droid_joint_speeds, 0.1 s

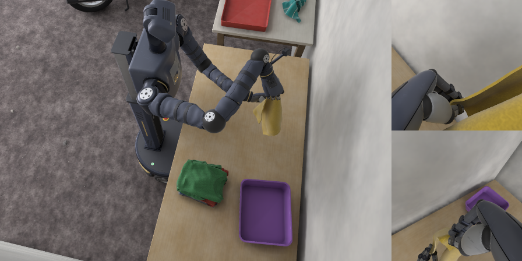R joints 108 22 -81 85 72 -104 123, 613 -77 1223, 22 34 -91, 54 -82 -17, 0, tips 15 37 125, 21 50 125, 3 52 126, -13 47 122, -27 49 110. L joints 24 5 -43 97 -38 -49 138, 639 -28 997, 72 -68 -17, -69 -73 0, 0, tips 14 -40 124, 21 -53 126, 4 -50 125, -13 -46 122, -28 -49 110. Torso joints 720. Base. Camera 441 -902 2382, -11 44 -89, 98 21 -2

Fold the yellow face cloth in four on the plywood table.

[0.00, 0.00, 0.00, 0.00, 0.00, 0.00, 0.00, 1.00, 0.000, 0.000, 0.000, 0.000, 0.000, 0.000, 0.000, 0.000, 0.000, 0.000, 0.000, 0.000, 0.000, 0.000, 0.000, 0.00, 0.00, 0.00, 0.00, 0.00, 0.00, 0.00, 1.00, 0.000, 0.000, 0.000, 0.000, 0.000, 0.000, 0.000, 0.000, 0.000, 0.000, 0.000, 0.000, 0.000, 0.000, 0.000, 0.000, 0.000, 0.000, 0.00]
